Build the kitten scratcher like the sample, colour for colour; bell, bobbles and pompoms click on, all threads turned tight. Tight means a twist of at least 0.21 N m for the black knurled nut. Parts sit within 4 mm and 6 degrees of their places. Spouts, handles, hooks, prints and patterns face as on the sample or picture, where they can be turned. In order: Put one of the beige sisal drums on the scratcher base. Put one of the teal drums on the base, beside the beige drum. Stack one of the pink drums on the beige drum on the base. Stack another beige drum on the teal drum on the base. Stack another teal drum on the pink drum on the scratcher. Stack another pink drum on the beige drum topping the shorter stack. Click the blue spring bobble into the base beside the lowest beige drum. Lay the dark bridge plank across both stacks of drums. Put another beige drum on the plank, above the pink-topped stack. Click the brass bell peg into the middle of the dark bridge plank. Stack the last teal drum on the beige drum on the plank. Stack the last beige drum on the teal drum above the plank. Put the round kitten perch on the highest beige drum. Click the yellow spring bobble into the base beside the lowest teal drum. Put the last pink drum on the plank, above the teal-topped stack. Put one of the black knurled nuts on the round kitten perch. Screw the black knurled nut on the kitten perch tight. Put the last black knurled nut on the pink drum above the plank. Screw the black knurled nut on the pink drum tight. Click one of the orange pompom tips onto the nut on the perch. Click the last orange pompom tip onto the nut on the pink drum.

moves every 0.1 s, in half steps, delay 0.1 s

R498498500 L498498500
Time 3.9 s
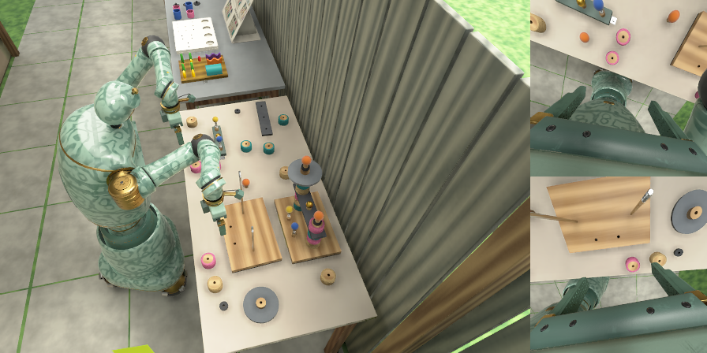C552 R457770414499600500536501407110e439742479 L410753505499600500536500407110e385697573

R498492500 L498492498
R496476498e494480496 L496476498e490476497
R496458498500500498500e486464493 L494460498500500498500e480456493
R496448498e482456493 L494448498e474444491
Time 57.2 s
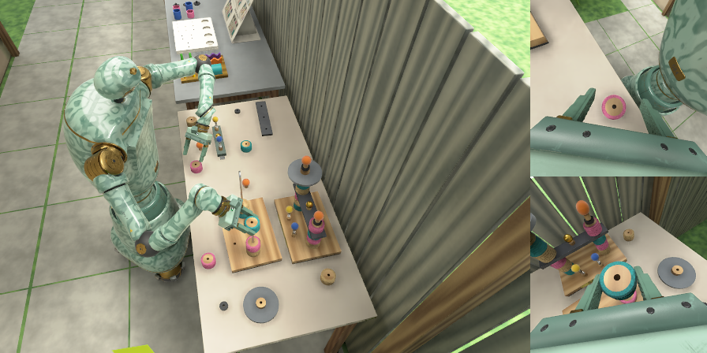C552 R490768406576564488483500401054e395780396 L415802515469576443412500548078e421747617

R500548502 L500578500
R500566502e471534514 L500572500
R498578500e465538514 L498554500
R498600500 L500534500502500500464
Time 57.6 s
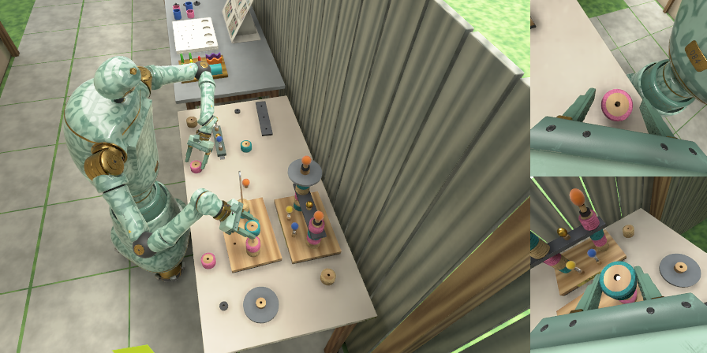C552 R490775406577562487483501401054e391784397 L415816515468576443412500548078e420756616

R500578500 L502514500
R498556502
R498536500
R498520500500500500521 L500502500
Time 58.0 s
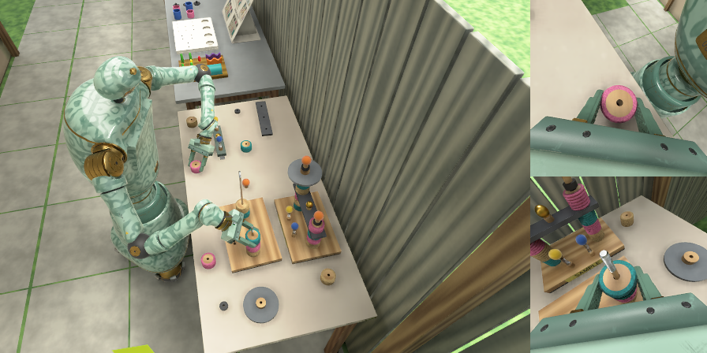C552 R490793406576564487483500401053e385790399 L415820515468576444412499548053e420758615

R498506500
hold
R500500500
hold
hold
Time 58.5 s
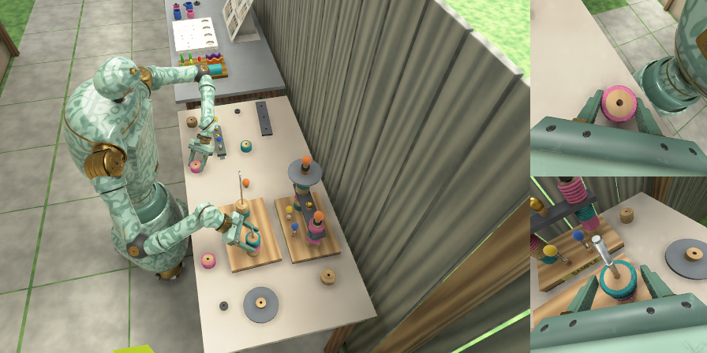C552 R490795406576564487483500401074e384791400 L415820515468576444413499548053e420758615

hold
R488488503 L500478500
R474476505 L502452498
R457458512 L513424487500494500500e516452499
R447446523500500500474 L525412473500486500500e524444491
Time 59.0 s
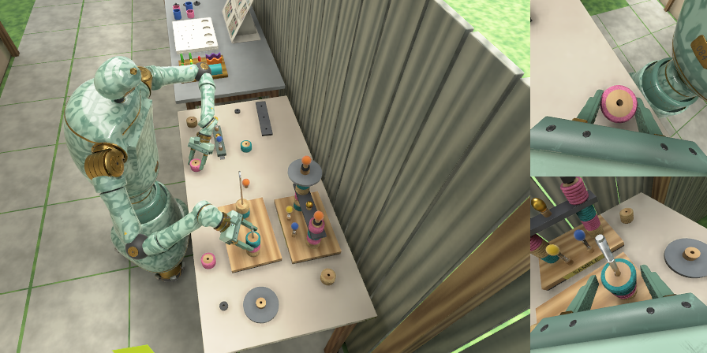C552 R487793407576564487483500401074e382791399 L415816515468577444412499548053e420756615

R460442546 L542410456500476500500
R483444565 L551416445498470500500
R498448576 L557420441498468500500
R502452574 L559418439498468500500
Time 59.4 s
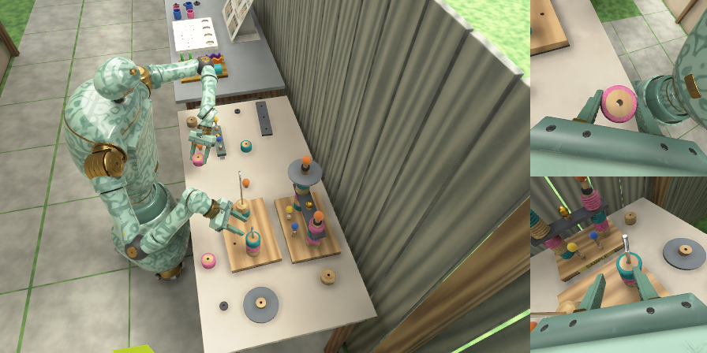C552 R480782415576564487483500401048e385790398 L423798507477577440406499534053e426745611

R501464554 L559420437500470500500
R502478534 L557422437500470500500
R501490516 L557424437500470498500
L557424437498470498500e517438439
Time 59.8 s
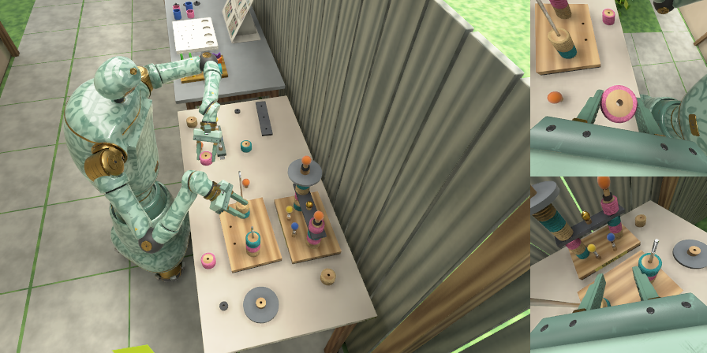C552 R480775427576564487483500401048e395789404 L436782494491577437401498512053e432733601

L559422435498470498500e513436435
R498498500 L557424435500470500500e508440433
L559424435500470500500e504442428
L559426435500470498500e498442428
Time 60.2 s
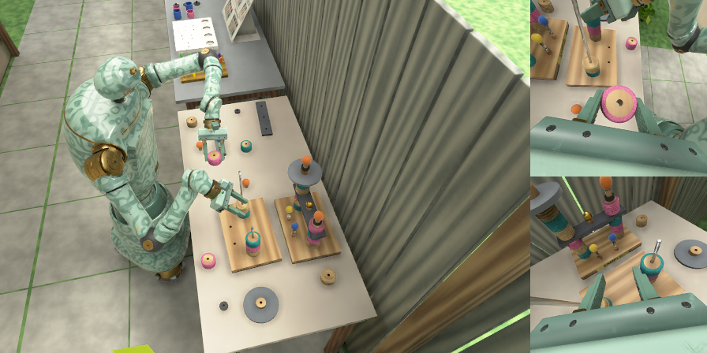C552 R480774428576564487483500401048e395789405 L448766481505577436400499491053e435720587

L559428435498470498500e494446424
L557430433498472498500
L557430433500472500500
R500498500 L558430433500472500500
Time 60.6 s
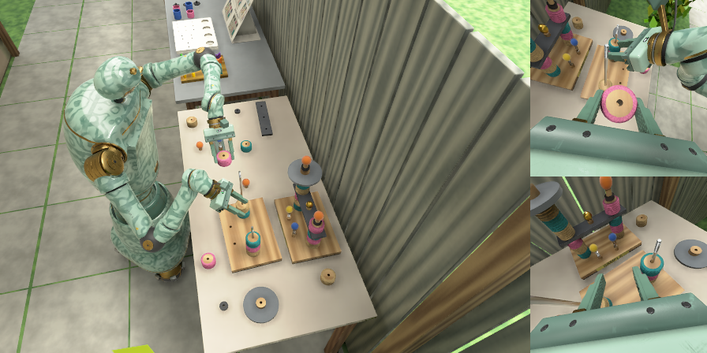C552 R480774428576564487483500401048e395789405 L461751467518577439405499470053e435709571

L558432431500472498500
L555440435498474498500
L538466454498482498500
L519496479500492498500
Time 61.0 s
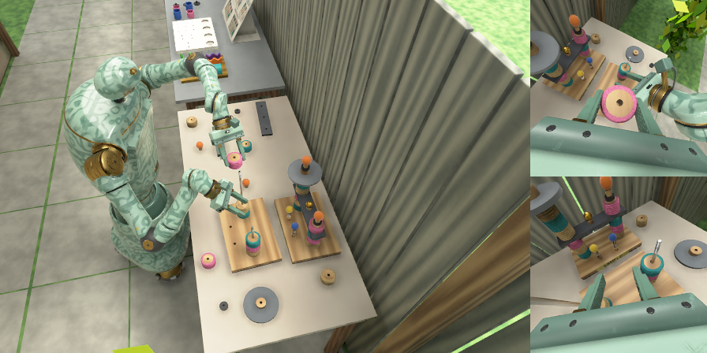C552 R480774428576564487483500401048e395789405 L473737452529577444412498452053e430704550

L510506495500496498500
L504504500
hold
hold
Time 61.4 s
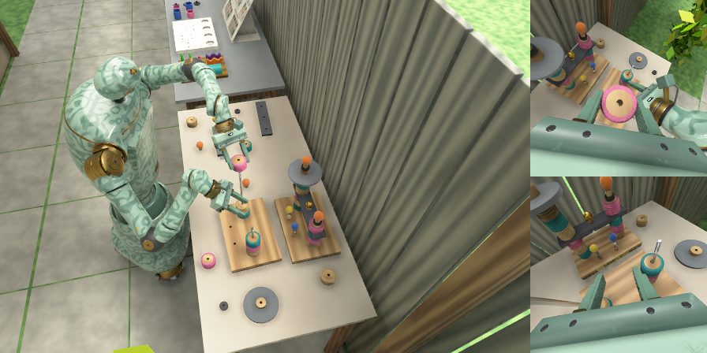C552 R480774428576564487483500401048e395789405 L476737450532577445414499448053e429705546

L498514502
L498528502
L498534500
L500528502
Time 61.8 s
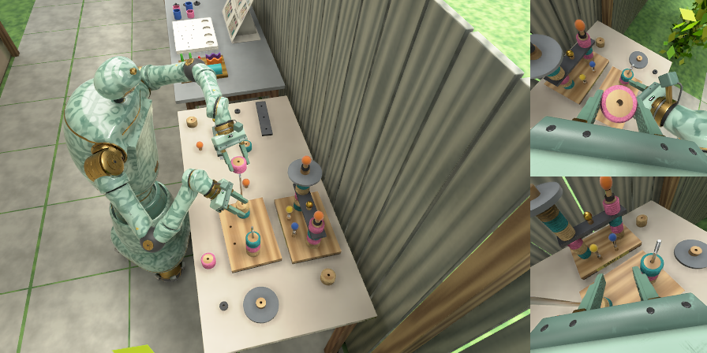C552 R480774428576564487483500401048e395789405 L476740449532577445414499448053e430706546

L498518502
L498510502
hold
hold
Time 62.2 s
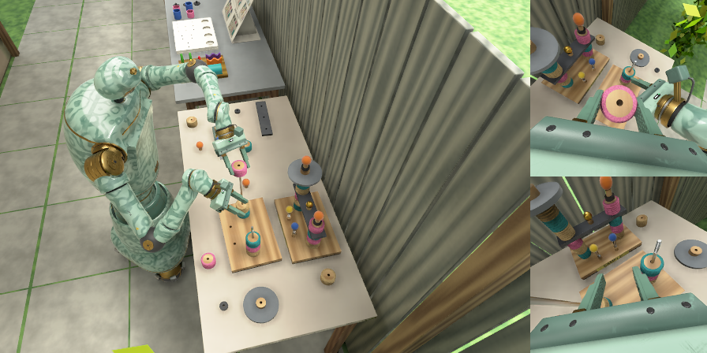C552 R480774428576564487483500401048e395789405 L476745450532577445414499448053e431708547

hold
L498512500
L498530500e504506502
L500558500e508516500
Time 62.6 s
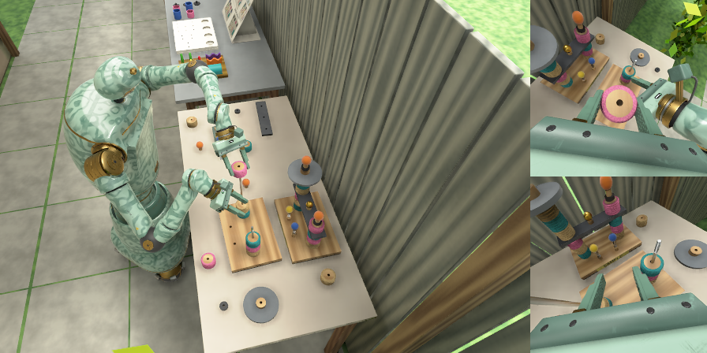C552 R480774428576564487483500401048e395789405 L475747450532577445414499448053e431708547

L500576500
L498588500
L496594500502502500500
L496608498
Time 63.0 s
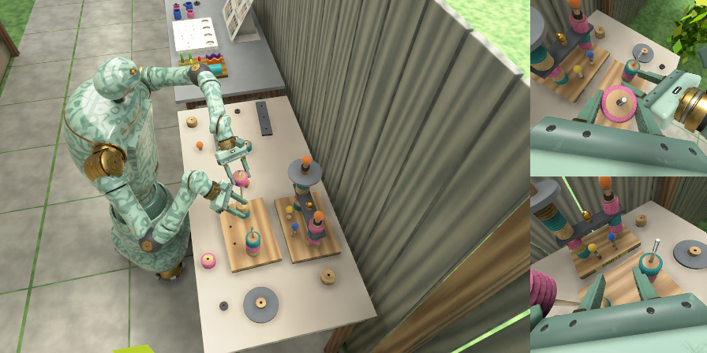C552 R479774427577563488484500401048e394789404 L476761450533576444415498448053e433713549

L500600500
L498592502e506540494
L496590500
L498582500
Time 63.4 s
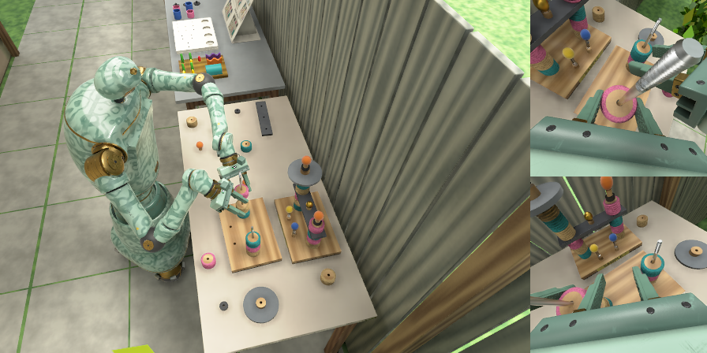C552 R480774428576564488484500401048e395789405 L475783450532577445414499449053e435723547

L500570502
L500546502
L498524500500500500521
hold
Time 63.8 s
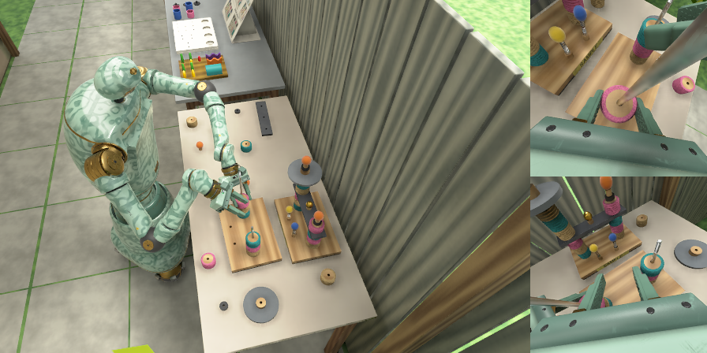C552 R480774428576564487483500401048e395789405 L475796450532577445414499449053e435731546

hold
hold
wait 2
L493484512
R496498502 L485466527
